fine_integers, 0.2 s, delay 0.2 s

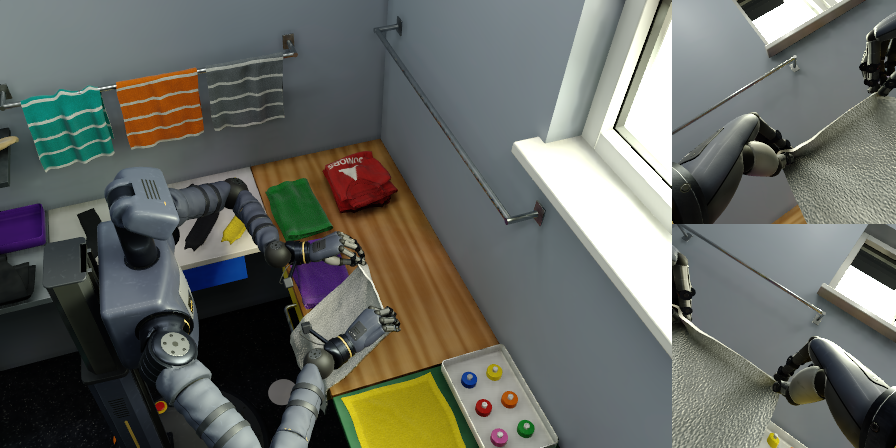R 596 -164 1019, 80 29 -53, 50 18 85, 0, tips 15 36 125, 21 49 125, 9 51 126, -13 47 122, -28 49 109. L 581 39 1011, 82 -22 -53, -51 14 -85, 0, tips 16 -42 125, 22 -53 126, 3 -49 126, -12 -47 122, -28 -49 109. Base. Camera 219 -1082 2397, 18 67 -73, 96 -26 -1
59579,-16365,101945,13421,19208,10619,0,1547,3580,12509,2122,4918,12530,852,5051,12603,-1260,4712,12179,-2806,4901,10938,58106,3890,101093,-14138,18434,-10271,0,1573,-4192,12462,2228,-5300,12643,297,-4869,12608,-1249,-4706,12175,-2793,-4947,10925,0,0,0

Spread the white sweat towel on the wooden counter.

59553,-16398,101927,13416,19207,10619,0,2040,7824,10133,1829,2651,11363,473,3809,11927,-1261,4706,12180,-2787,4957,10935,58074,3902,101107,-14141,18429,-10275,0,2023,-8176,10160,1821,-2805,11428,505,-3511,11784,-1249,-4700,12175,-2784,-4944,10926,8644,1,2
